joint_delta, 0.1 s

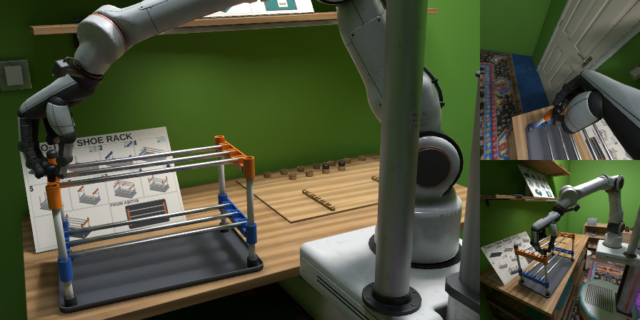R joints -60 20 88 -20 40 11, 415 612 317, -3 6 -100, 70 72 3, 18, tips 21 45 177, 34 84 178, 8 83 178, -14 61 79, -31 60 73. Torso joints 544. Base. Camera -599 631 602, 88 -37 -29, -40 -92 -4

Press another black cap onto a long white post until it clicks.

R497512481490526493485t502507498i499497499m501497499r500500500l501500500 B500500500
